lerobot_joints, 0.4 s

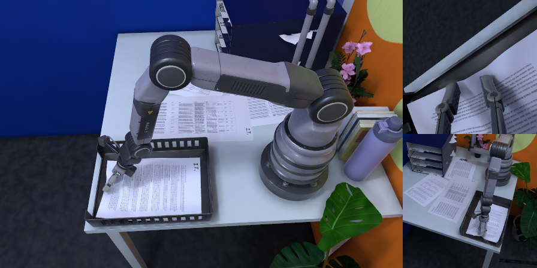R joints 0 66 98 159 19 42, 556 28 32, 55 12 -82, -25 -92 -31, 26. Camera 305 467 857, -3 -59 -81, -100 5 0
{"j1.pos": -0.5, "j2.pos": 66.2, "j3.pos": 98.1, "j4.pos": 159.1, "j5.pos": 19.5, "j6.pos": 42.4, "grip.pos": 28}

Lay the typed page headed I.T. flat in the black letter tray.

{"j1.pos": -0.4, "j2.pos": 66.6, "j3.pos": 100.0, "j4.pos": 161.9, "j5.pos": 24.1, "j6.pos": 28.8, "grip.pos": 28}
